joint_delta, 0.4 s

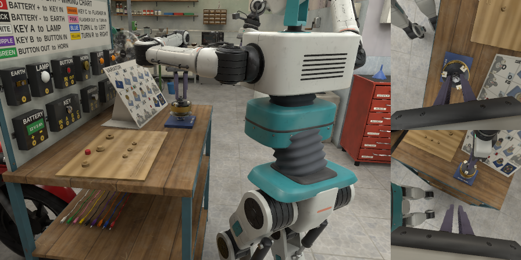R joints 149 18 -131 101 -28 58 -27, 422 -26 1089, 7 28 -96, 97 -23 0, 14. L joints 92 35 -84 82 91 -97 -142, 530 198 951, 0 0 -100, 17 98 0, 26. Torso joints 334. Base. Camera -633 664 1264, 85 -40 -36, -42 -91 1

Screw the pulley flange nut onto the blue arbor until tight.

R500500500501500499500500 L505501493501505505995500 B500500500
